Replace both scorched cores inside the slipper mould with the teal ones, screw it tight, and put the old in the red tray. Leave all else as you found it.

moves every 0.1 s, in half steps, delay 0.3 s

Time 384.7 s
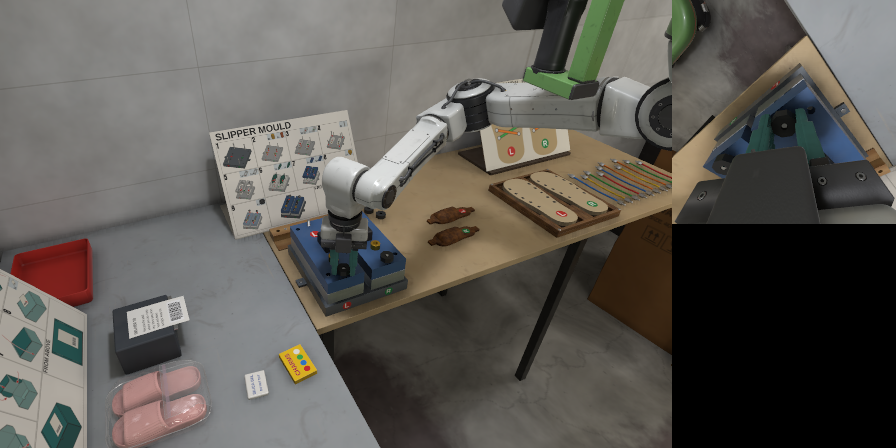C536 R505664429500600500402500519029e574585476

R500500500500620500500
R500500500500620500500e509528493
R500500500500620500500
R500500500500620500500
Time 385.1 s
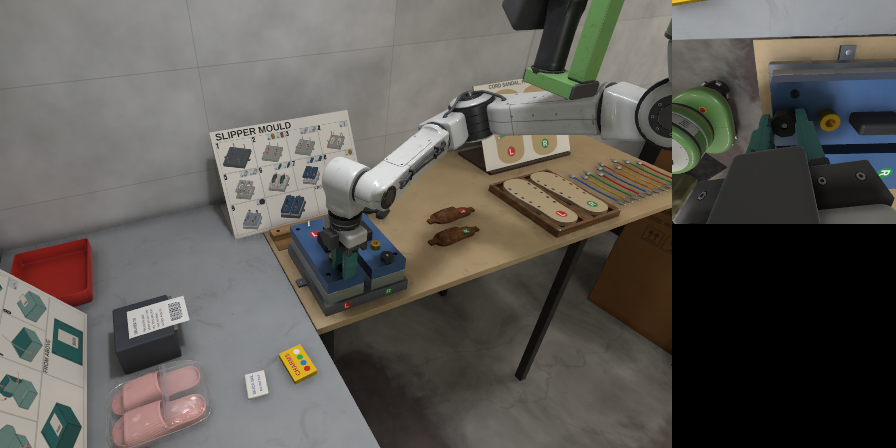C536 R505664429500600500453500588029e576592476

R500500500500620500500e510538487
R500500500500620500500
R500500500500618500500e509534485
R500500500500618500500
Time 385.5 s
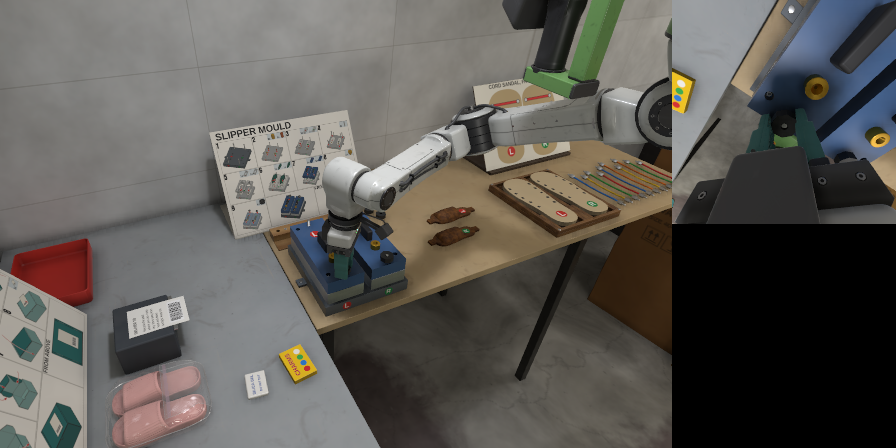C536 R505664429500600500539500592029e578599474

R500500500500620500500e510538480
R500500500500616500510
R500500500500592500509e506528482
R500500500500562500500
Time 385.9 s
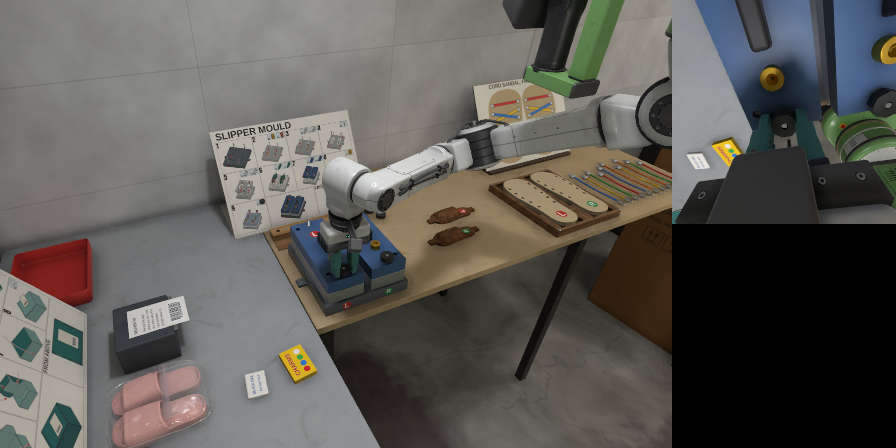C536 R505664429500600500596500528029e580607470

R500500500500532500500
R501500498
hold
hold
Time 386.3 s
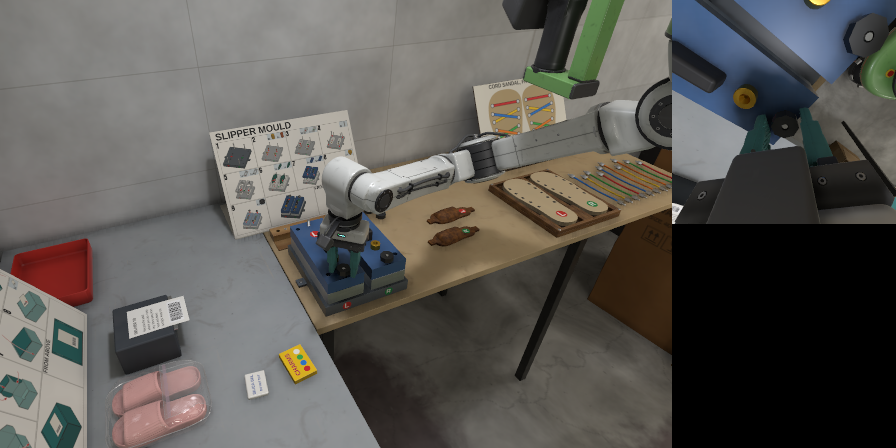C536 R505664429500600500595500468038e582613466

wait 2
R500498500500452500500
R500498500500406500500e492466521
R500500500500390500500
R500500500500388500500e489460522
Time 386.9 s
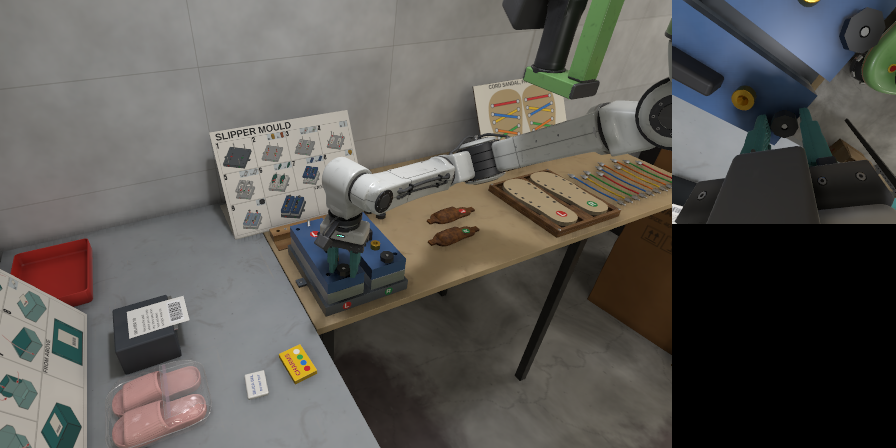C536 R505664429500600500594500467038e582614466

R501500498498386499500
R502498501500386500500e490464517
R502498501500388500500
R500498500500388500500e487462513
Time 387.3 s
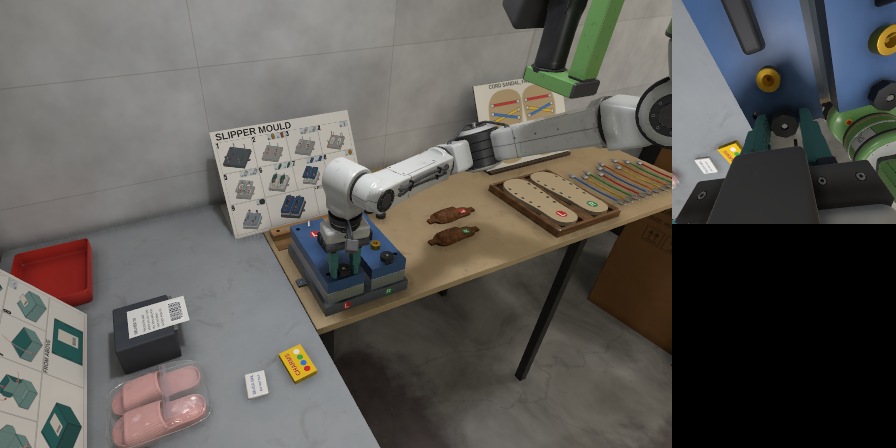C536 R505664429500600500591500541038e580606470

R500498500500386500500
R500498500500386500500
R500498500500388500500e489464507
R500500500500388500500
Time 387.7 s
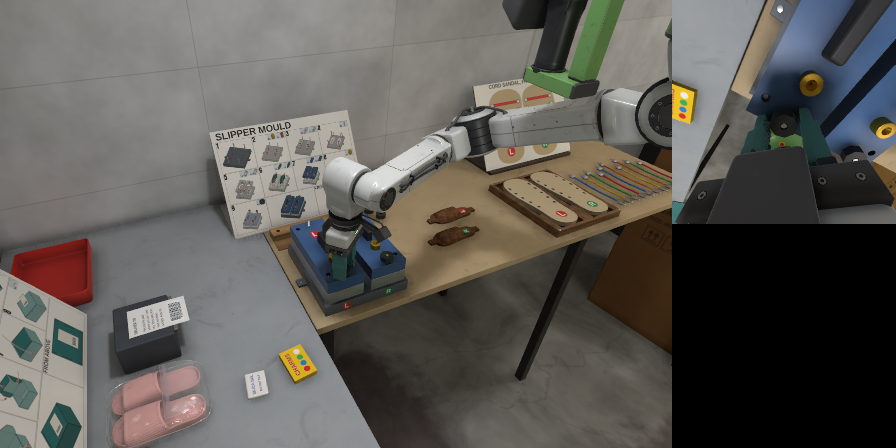C536 R505664429500600500530500595038e578599474

R500500500500386500500
R501500498501386498500e491468504
R500498500500388500500
R500498500500388500500
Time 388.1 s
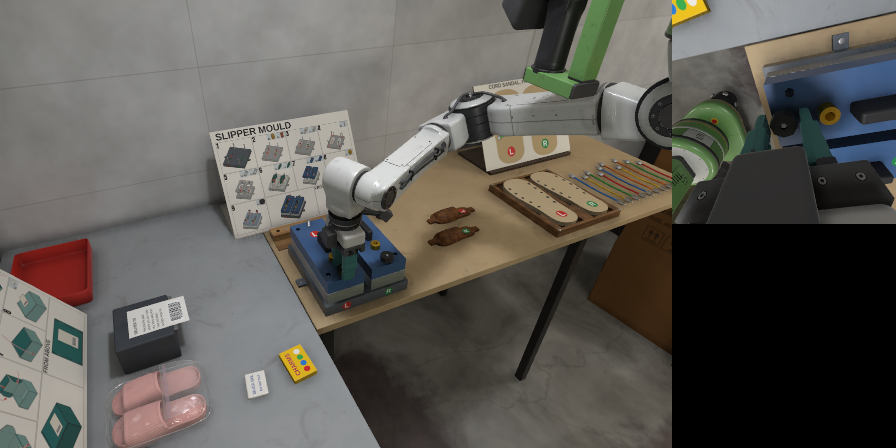C536 R505664429500600500449500586038e576592476

R500498500500386500500e491476499
R501498498500386500500
R500500500500388500500e491472499
R500500500500388500500
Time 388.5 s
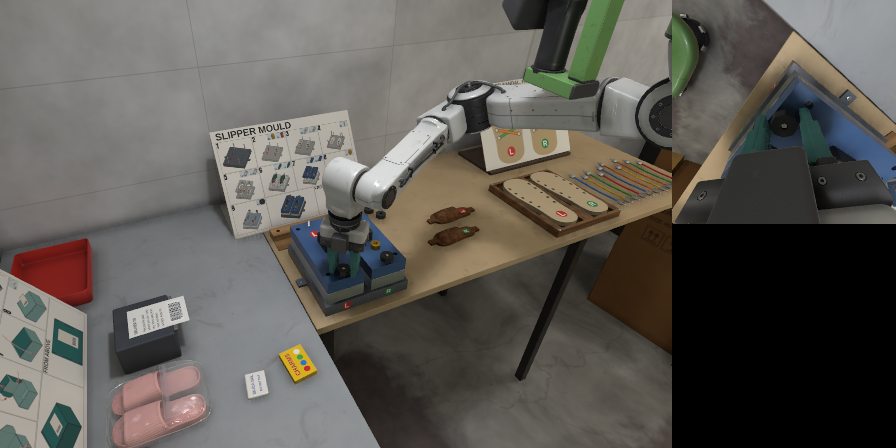C536 R505664429500600500402500519038e574586476

R500498500500386500500
R500498500500386500500e494480499
R500500500500388500500
R500500500500388500500e494478499
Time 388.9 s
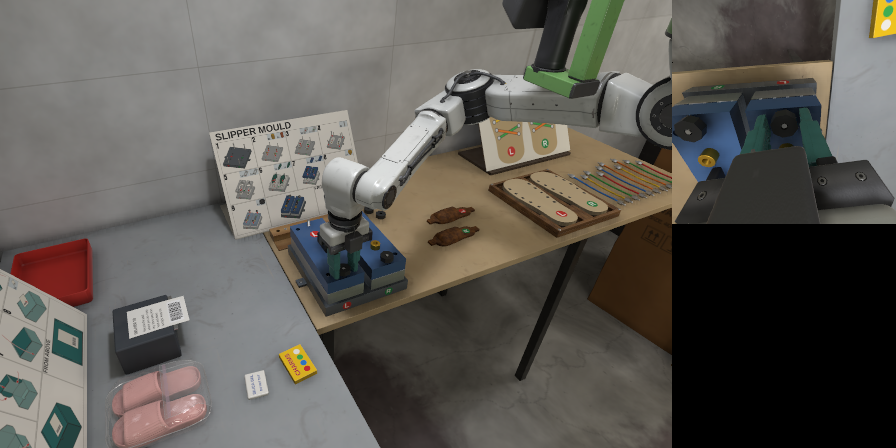C536 R505664429500600500421500439038e572580476

R500500500500386500500
R501498498500390500482e496478500
R502498501500412500500
R500498500500440500500
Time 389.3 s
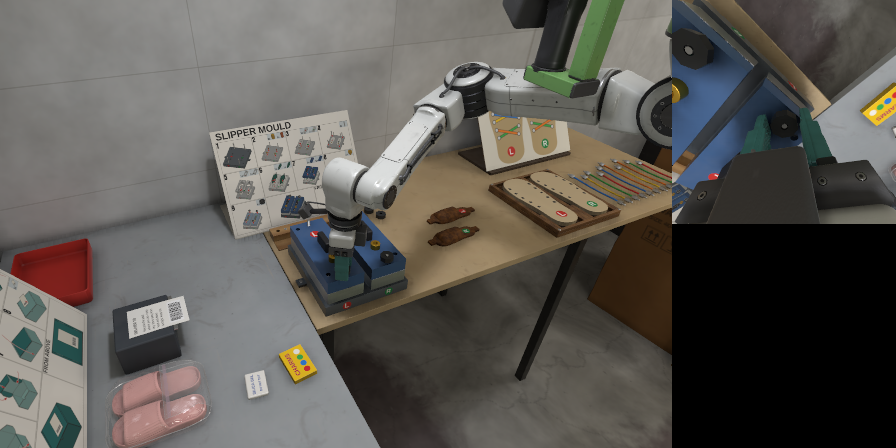C536 R505665429500600500493500400038e571576475

R500498500500470500500
R500500500500490500500
hold
hold
